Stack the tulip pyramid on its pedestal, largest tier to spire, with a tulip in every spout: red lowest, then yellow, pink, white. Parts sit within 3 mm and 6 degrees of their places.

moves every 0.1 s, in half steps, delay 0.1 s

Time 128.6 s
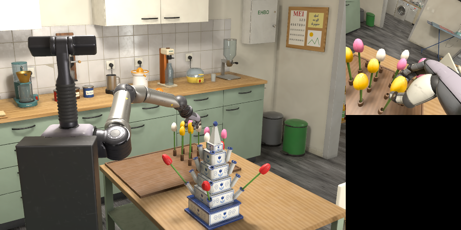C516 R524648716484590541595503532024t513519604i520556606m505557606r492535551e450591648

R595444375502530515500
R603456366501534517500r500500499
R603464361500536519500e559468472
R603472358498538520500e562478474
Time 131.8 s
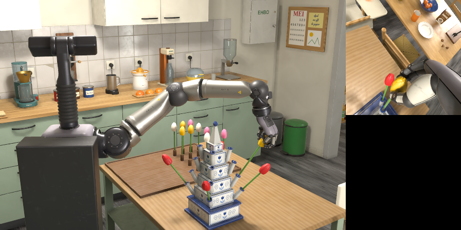C516 R581624590482587546560547435024t513519604i520555605m505557605r492535549e502582607

R486516504
R484524504
R480532507
R478536506
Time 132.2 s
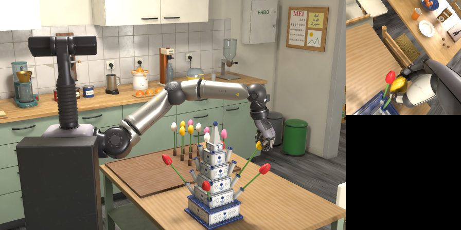C516 R579627590482587546560547435024t513519604i520555605m505557605r492535549e500581609

R477534507
R478530506e491504523
R482524503
R487514502
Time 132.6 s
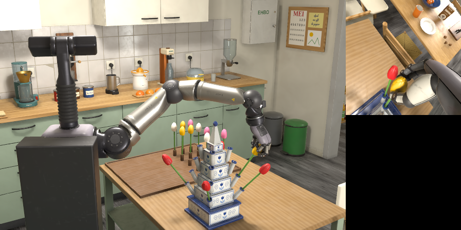C516 R576633591482587546560547435024t513519604i520555605m505557605r492535549e498581613

hold
hold
Rt499507499m501497500
R496502502
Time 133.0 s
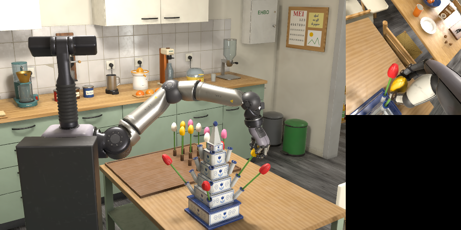C516 R575633591482587546560547435024t513519604i520555605m505556605r492535549e498581614

hold
Rt499503499i500499500m500498499
R497500501t500499500i500499500m499500500
Rt500498500i500501500m499501500
R500498500t500497500i500503500m499503500
R505488499t500496500i500505500m500504500
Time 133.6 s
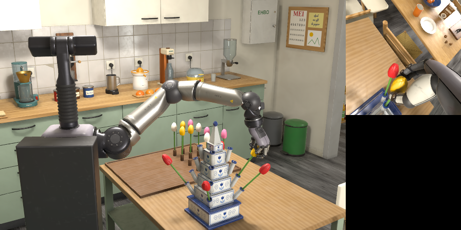C516 R575634591482587546560547435027t513517605i520556605m505557605r492535549e498582613

R514470496t500493500i500509500m500509500r500500502
R521454496t500492500i500512500m500511500r500499504
R523446500r500499504
R516446524r500499504
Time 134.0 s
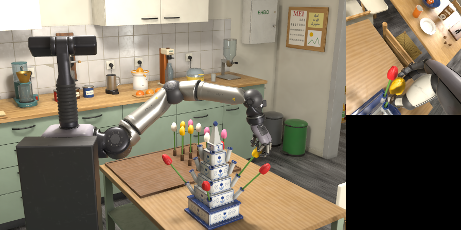C516 R577630591482587546560547435041t513511605i520564605m505565605r492535551e499582611

R503452565
R485462607499500497500r500500502
R469472642498502496500e454502577
R456484660497504493500e439508594
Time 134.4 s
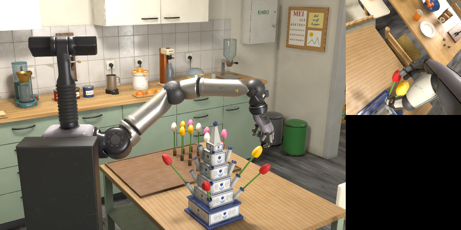C516 R579622601483587546560546435049t513508604i520570605m505570605r492534555e497581615

R449496665496506491500e431516601
R446504666495508488500e423522598
R443508664495508485500e420528592
R438510663495506485500e419534582
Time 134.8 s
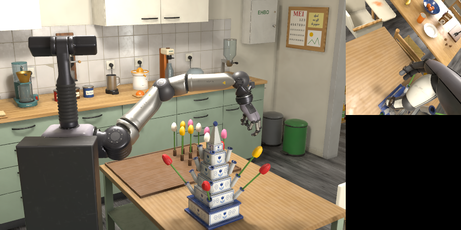C516 R571621628489589544560541432050t513508604i520570605m505570605r492534555e484584632

R436514662496504484500e418540575
R433516660497500482500e421542567
R431520659498498480500e421544558
R428522657501494479500e424546550
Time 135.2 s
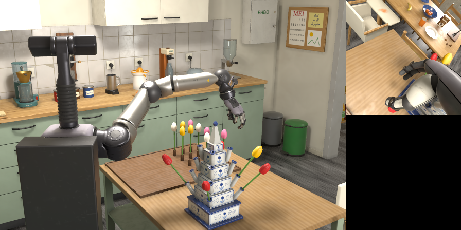C516 R563623651498591542562534429050t513508604i520570605m505570605r492534555e474589641

R424524655501492479500e428548543
R424528652502488478500e431550538
R420530650502484478500e435550531
R418534647502480478500e439550524
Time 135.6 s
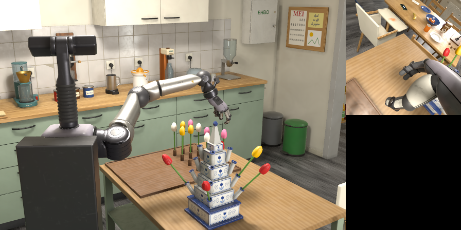C516 R550628680508591542569525432050t513508604i520570605m505570605r492534555e459599650

R414538645502476478500e444552520
R410542640503472479500e448554518
R407546638503470479500
R404550631503468479500
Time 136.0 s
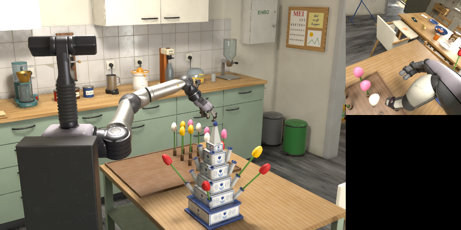C516 R537634704514589544580516443050t513508604i520570605m505570605r492534555e451607653

R401554627502466480500
R403558617503466483500
R408562604502468485500
R422560581503472488500
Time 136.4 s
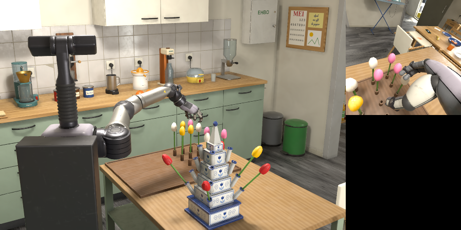C516 R521643725515587547591507459050t513508604i520570605m505570605r492534555e446615654

R440552558501478491500
R459540534501484494500
R476526516
R487516506
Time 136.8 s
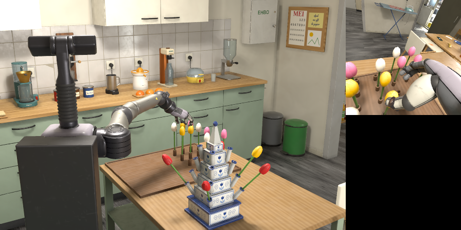C516 R512652735513586549595502470050t513508604i520570605m505570605r492534555e444619655

hold
R498502499500498500500
hold
hold
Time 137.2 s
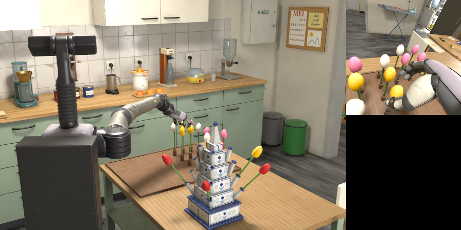C516 R511654736513586550596502471050t513508604i520570605m505570605r492534555e444620655

hold
R498510496t500505500i500495500m500496500
R499524495m500495500
R499534495501500498500t500505500i500495500m500495500
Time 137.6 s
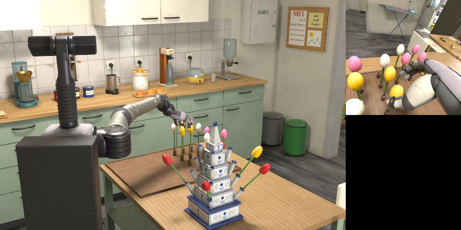C516 R512655735513586550596502472046t513510605i520568605m505569605r492534555e444620655

R499534495t500505500i500495500m500495500
R498530496i500495500m500495500
R498522496t500504500m500495500e498522499
R498514496t500504500i500496500m500495500e500518500
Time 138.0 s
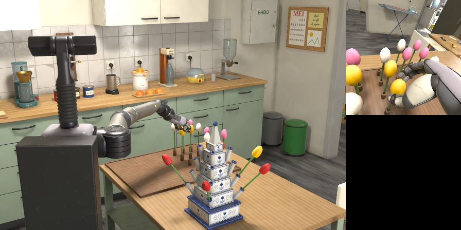C516 R512661735513586550596502472033t513515605i520561605m505562605r492534555e443624654

Rt500504500i500496500m500495500e500512500
Rt499504500m500495500
Rt499504500i500496500m500495500
Rt499500500i500496501m501500500
hold
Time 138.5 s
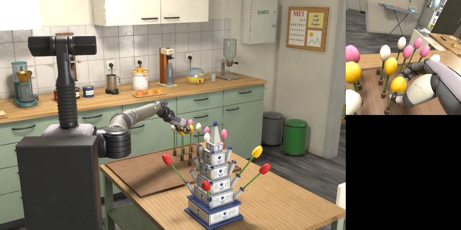C516 R512662735513586550596502472026t513518605i520556605m505557606r492534555e443625654

Ri500495500m500501499
Rt500506499i500499499m500497499
Rt501509499i500498499m500496499r500500498
Rt501508499i499499499
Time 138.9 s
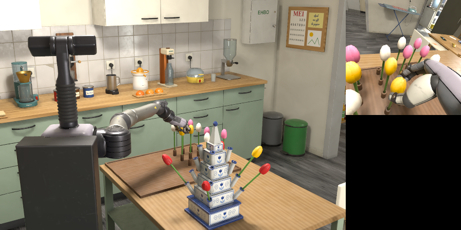C516 R512662735513586550596502472025t513518605i520555605m506557605r492534555e443625654

R498486499t500506499r500500497
R498464499
R499436497500502500500r500500498
R501410494500506500500
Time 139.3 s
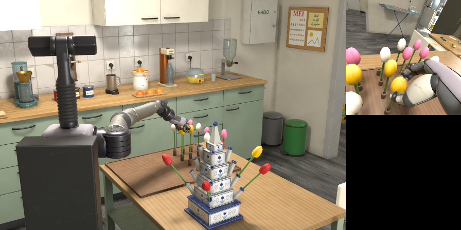C516 R512659735513586550596502472025t513519605i520555605m506557605r492534552e443624654

R514390480503516499500
R531378460505528499500
R548374435507538500500
R558376414507544500500
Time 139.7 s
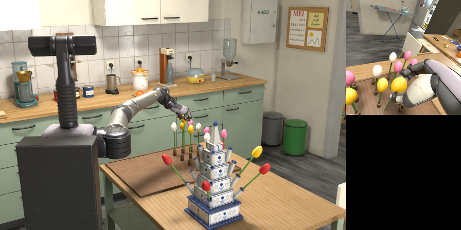C516 R515642732518585550593502462025t513519605i520555605m506557605r492534551e444616654

R560382399506550501500e511454493
R557388388508552502500
R551394379511556502500m499496499r500501499
R544398370511556502500t500507499
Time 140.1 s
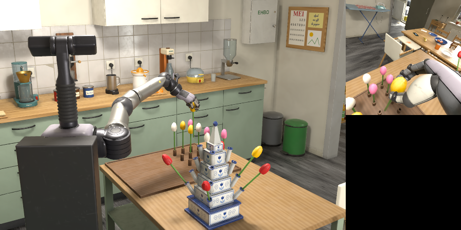C516 R527621713533583546576506436025t513519605i520555605m506557605r492534551e446606653

R537402364510558503500
R528406359511558504500i500497500r500500499e504460489
R520412356511558504500e503464488
R513418352513558505500e503464488
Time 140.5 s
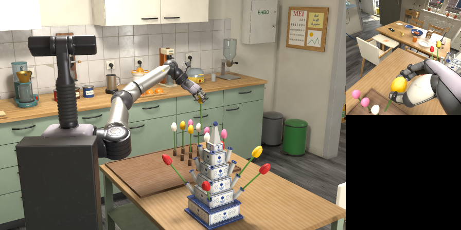C516 R533606691545581539552512415024t513519605i520555606m505557605r492535550e446599651

R504422349512558507500e502460485
R496426346512556507500e500462484
R488432344514556508500e499462483
R483438341514554508500e499464483
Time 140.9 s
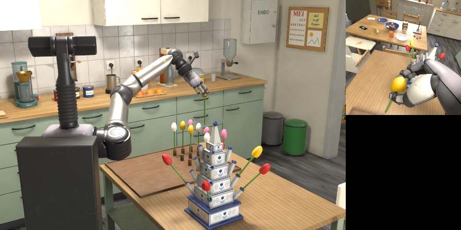C516 R534594666552580529522520405024t513519605i520555606m505557605r492535550e446593649

R477444340514552508500e499464483
R471452337514550508500e499466483
R467460336513548510500e500464481
R465468335514546511500
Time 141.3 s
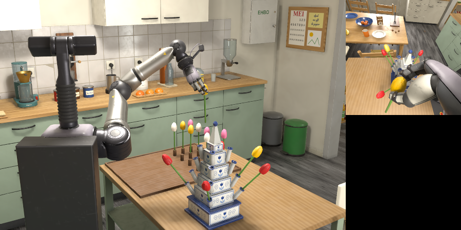C516 R530585639556581521493529405024t513519605i520555606m505557605r492535550e445587646

R463478334514542511500e494448466
R463486334514540511500
R463498331513536510500
R464508332514534508500
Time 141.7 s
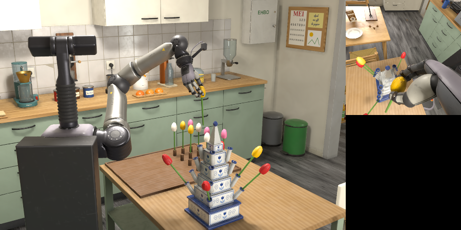C516 R525583612555582515470536412024t513519605i520555606m505557605r492535550e445579640

R468520334514532508500
R472534335512530507500
R479550339511526509500
R486564343511524509500
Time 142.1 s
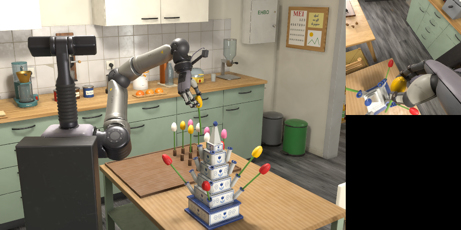C516 R520588585553584513454541421024t513519605i520555606m505557605r492535550e448572634

R496580354512522507500e561466460
R507596367510520506500
R517608389509516505500
R523612418507512504500
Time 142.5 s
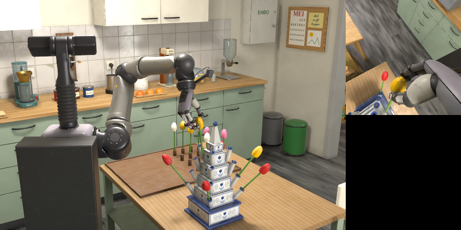C516 R521602563551585513444544430024t513519605i520555606m505557605r492535550e458566627

R523604449505510503500
R521586476
R515566495502506501500
R510548506
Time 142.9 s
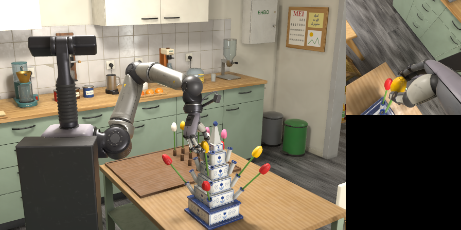C516 R525618557550586513440545434024t513519605i520555606m505557605r492535550e466566624

R504532509t499505499
hold
Rr500500501
Rt500505499i500498499
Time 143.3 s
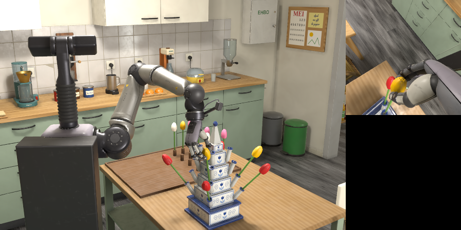C516 R526622558550586513439545435024t512519605i520555606m505557605r492535550e467567625

hold
hold
hold
hold
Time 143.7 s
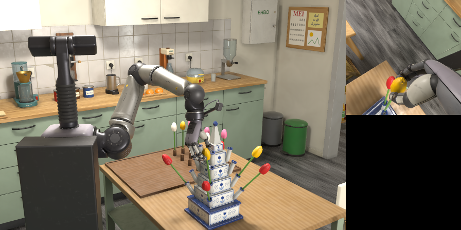C516 R526622558550586513439545435025t512519605i520555605m505557605r492535551e467567625

R499498502
R498500503
hold
hold
R499498502
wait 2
R500500500502498501500t502506499
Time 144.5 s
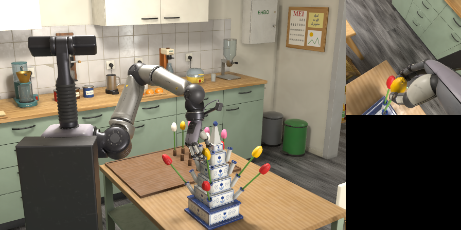C516 R526622558550586513439545435025t512519605i520555605m505557605r492535551e467567625

R502504501505498503500
R503512507
R503522511
R503530518
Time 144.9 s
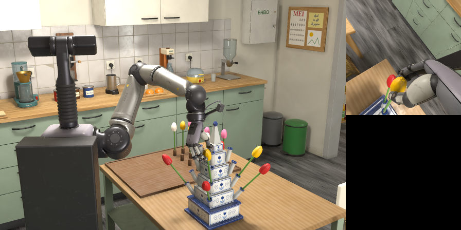C516 R527624559549586515439546435024t513519605i520555605m505557605r492535551e468567624

R502536520t499505499
R503536523
R504536521
R501532517
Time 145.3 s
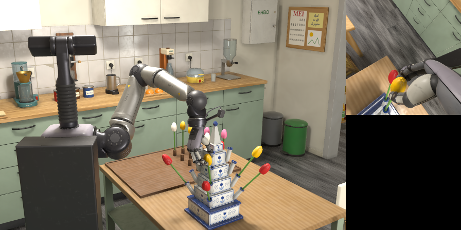C516 R528630562549586515439546435025t513518605i520555605m505557605r492535551e469569626

R501524514
R499514509
R499506506
hold
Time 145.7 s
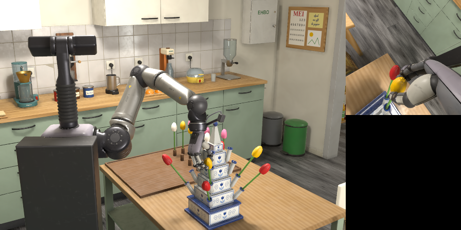C516 R528633564549586515439546435025t513519605i520555605m505557605r492535551e469569627

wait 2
Rt500503500i500499500m500498500
R498498499t499500500i500500501m500500501
Rt500498500i500502500m500502500
R498496499t500497500i500503500m500503500
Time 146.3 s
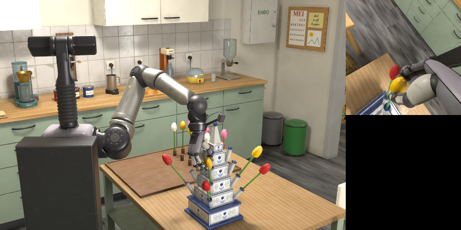C516 R528633564549586515439546435025t513518605i520555606m505557606r492535551e469569627

R497486493t500496499i500504499m500504499
R494472487t500493500i500510500m500508500r500500501
R492460479t500492500i500513500m500511500r500499503
R491456476r500499504
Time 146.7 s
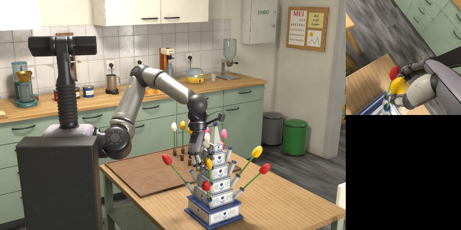C516 R528631563549586515439546435038t512512604i520562605m505563606r492535551e469568626

R492466482
R496478491t500499500r500500502
R497490498
hold
